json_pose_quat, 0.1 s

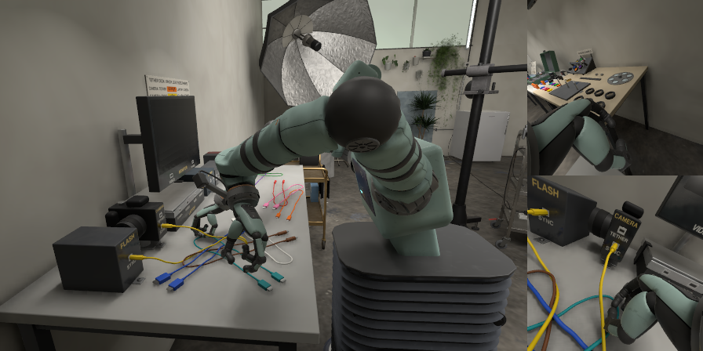R 621 70 7, 6 34 -94, 98 -17 0, 0, tips 15 32 90, 16 46 92, 5 36 63. L 438 410 139, 29 40 -87, 82 -58 1, 14, tips 14 -21 91, 14 -58 92, 5 -36 62. Base. Camera 341 824 423, 11 -96 -27, -99 -11 -2
{"right": {"position": [0.621, 0.070, 0.007], "rotation": [0.112, -0.755, -0.633, -0.133], "gripper": 0.000, "thumb": [0.015, 0.032, 0.090], "index": [0.016, 0.046, 0.092], "middle": [0.005, 0.036, 0.063]}, "left": {"position": [0.438, 0.410, 0.139], "rotation": [0.115, -0.857, -0.446, -0.230], "gripper": 0.014, "thumb": [0.014, -0.021, 0.091], "index": [0.014, -0.058, 0.092], "middle": [0.005, -0.036, 0.062]}, "base": [0.000, 0.000, 0.000]}

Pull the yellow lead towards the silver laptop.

{"right": {"position": [0.619, 0.082, 0.007], "rotation": [0.112, -0.754, -0.633, -0.134], "gripper": 0.001, "index": [0.016, 0.047, 0.092]}, "left": {"position": [0.439, 0.410, 0.139], "index": [0.014, -0.059, 0.092], "middle": [0.005, -0.036, 0.063]}}
